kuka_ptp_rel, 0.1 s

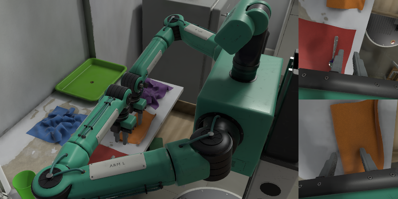R joints 90 32 -107 115 -97 75 -5, 476 -95 778, -1 -1 -100, -100 1 1, 53. L joints 83 39 -85 128 86 -94 -1, 422 116 872, 0 0 -100, -100 0 0, 22. Torso joints 537. Base. Camera 14 796 1692, 31 -72 -62, -91 -40 1

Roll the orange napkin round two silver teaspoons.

R: PTP_REL {A1 -0.20, A2 -0.01, A3 -0.11, A4 -0.15, A5 -0.22, A6 -0.14, A7 -0.08}
